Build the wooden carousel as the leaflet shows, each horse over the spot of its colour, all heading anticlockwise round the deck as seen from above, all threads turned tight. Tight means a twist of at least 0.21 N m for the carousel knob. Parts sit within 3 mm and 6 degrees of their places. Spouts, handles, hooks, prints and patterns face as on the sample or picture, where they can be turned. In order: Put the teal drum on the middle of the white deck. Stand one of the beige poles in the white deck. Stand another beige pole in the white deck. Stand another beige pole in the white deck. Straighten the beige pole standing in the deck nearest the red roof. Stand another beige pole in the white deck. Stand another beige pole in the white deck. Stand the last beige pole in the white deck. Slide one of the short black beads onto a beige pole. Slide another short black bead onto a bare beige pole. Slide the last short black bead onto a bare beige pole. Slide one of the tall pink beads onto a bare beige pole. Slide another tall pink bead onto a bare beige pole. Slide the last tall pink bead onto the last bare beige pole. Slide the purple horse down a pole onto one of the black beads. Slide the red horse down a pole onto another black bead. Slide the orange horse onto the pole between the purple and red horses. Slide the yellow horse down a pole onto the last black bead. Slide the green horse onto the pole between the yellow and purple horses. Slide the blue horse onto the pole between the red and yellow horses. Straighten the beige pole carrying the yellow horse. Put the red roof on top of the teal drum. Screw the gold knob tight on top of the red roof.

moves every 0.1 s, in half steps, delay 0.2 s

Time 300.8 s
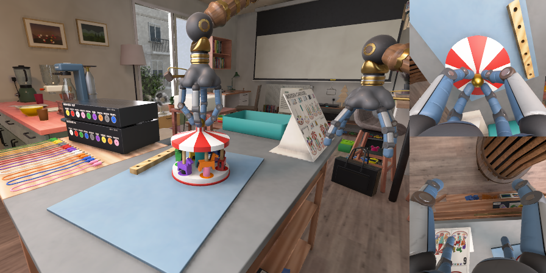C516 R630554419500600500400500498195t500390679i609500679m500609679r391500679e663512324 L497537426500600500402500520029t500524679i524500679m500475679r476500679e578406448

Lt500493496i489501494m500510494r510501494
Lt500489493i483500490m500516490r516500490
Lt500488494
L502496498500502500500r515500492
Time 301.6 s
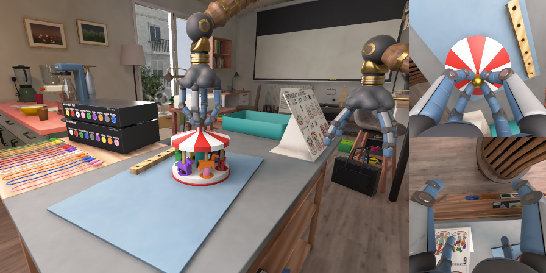C516 R630554419500600500400500498195t500390679i609500679m500609679r391500679e663512324 L497537426500600500404500526024t500522679i522500679m500478679r479500679e579407448

L502498498500596500500
L504498498500596500500m501517491r517501491e520536495
L504498498500596500500
L502498498500598500500e518540493
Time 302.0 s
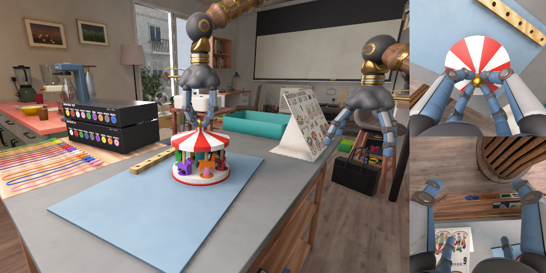C516 R630554419500600500400500498195t500390679i609500679m500609679r391500679e663512324 L497538426500600500430500571024t500522679i522500679m500478679r479500678e583413448

L502498498502600500500
L504498498502600500500
L504498498500600500500e520544489
L504498498500602500500
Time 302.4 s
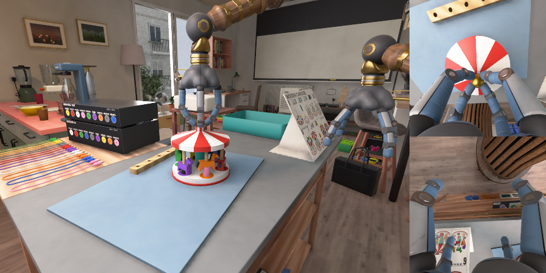C516 R630554419500600500400500498195t500390679i609500679m500609679r391500679e663512324 L497538426500600500497500600024t500522679i522500679m500478679r479499678e588421446

L502498498500602500500e518544487
L502498498500600500500
L502498498500600500500
L502500498500600498500e513552481
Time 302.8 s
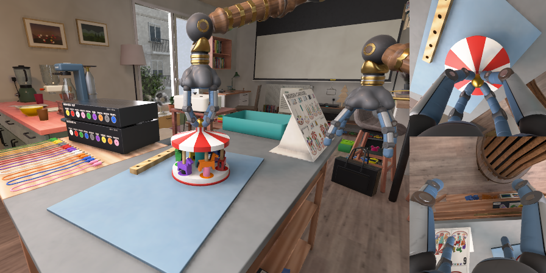C516 R630554419500600500400500498195t500390679i609500679m500609679r391500679e663512324 L497538426500600500574500567024t500521679i521500679m500478679r479499679e593431444

L502500498500600498500
L502502498502600500500
L502502498502600500500e513554475
L502502498500602500500
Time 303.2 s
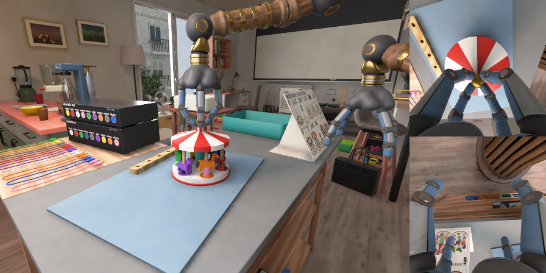C516 R630554419500600500400500498195t500390679i609500679m500609679r391500679e663512324 L497538426500600499600500506024t500521679i521500679m500478679r479499679e597443439

L502504498500604500500e509560470
L502502498500606500500
L502502498500606498500
L502504498500606498500i483502491m504518490e500564458
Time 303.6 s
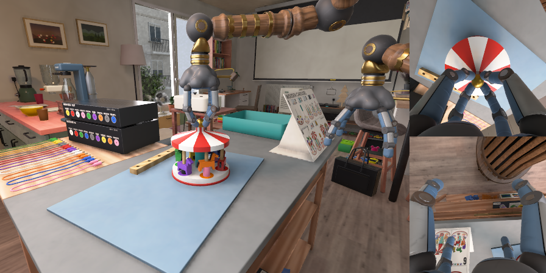C516 R630554419500600500400500498195t500390679i609500679m500609679r391500679e663512324 L497538426500600500569500427024t500522679i521499678m499478679r479500679e600456433

L502502498502606500500
L502502498502592500500i484507492m508517491r517494491e499554460
L502502498500572500500i484510492r517490491
L502502498500542500500i485512492m508516491r517489491
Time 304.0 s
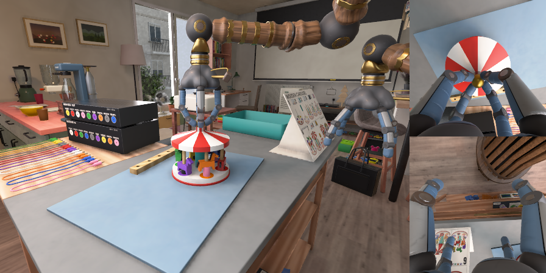C516 R630554419500600500400500498195t500390679i609500679m500609679r391500679e663512324 L497538426500600499505499400023t500521678i520495678m497479678r479505678e601470424

L502502498502516500500i485513492r517488491
Li485514492m509516492r517487491
Li485515492r517485491
Lt499487493i483516491m509518491r518485490
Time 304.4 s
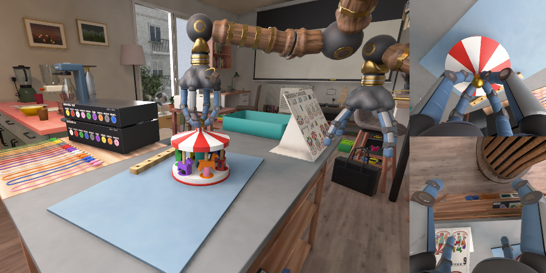C516 R630554419500600500400500498195t500390679i609500679m500609679r391500679e663512324 L497538426500600500461500408023t500521678i520494678m497479678r479506678e601476419

L502502498500512500500t499483490i477517486m508524486r524484485
L502502498500526500500t499482489m507524485r525484484
L502502498500534500500i476517485m507524485r525483484e493518486
L502502498500536500500t499482490i476518485r525482484
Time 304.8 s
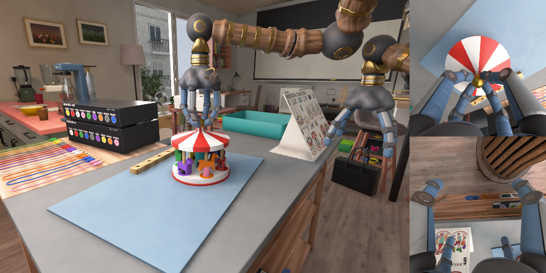C516 R630554419500600500400500498195t500390679i609500679m500609679r391500679e663512324 L497538426500600500459500409023t500521678i520495678m499479678r479505678e600477418

L502502498500526500500
hold
hold
Lt499485492i479515488m507521488r523490487
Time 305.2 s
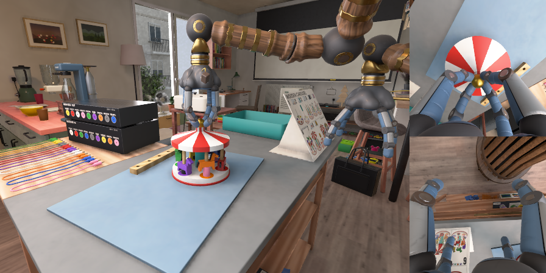C516 R630554419500600500400500498195t500390679i609500679m500609679r391500679e663512324 L497538426500600500440500420022t500521678i520495678m499479678r480505678e600481415

Lt500494497i491504496m503509496r509496496
Lt500501500i501500500m500499500r500499500
Lr499499500
Lt500501500i502501500m501498500r498498500
Lt500502500i502501500m501498500r498499500
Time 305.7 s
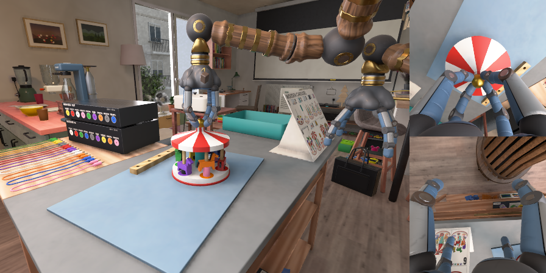C516 R630554419500600500400500498195t500390679i609500679m500609679r391500679e663512324 L497538426500600500439500421024t500522679i521494678m498479678r479507678e600481415

Lt500504500i505501500m501496500r496498500
Lt500511500i512504500m501489500r488496500
Lt500515500i517504500m501485500r484496500
Li513504500r487496500
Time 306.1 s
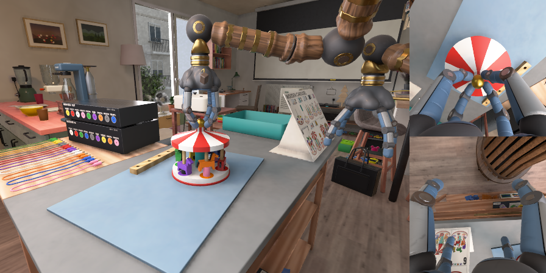C516 R630554419500600500400500498195t500390679i609500679m500609679r391500679e663512324 L497539426500600500438500421029t500525679i524495678m499476679r476506678e600481415

hold
hold
hold
L502486498
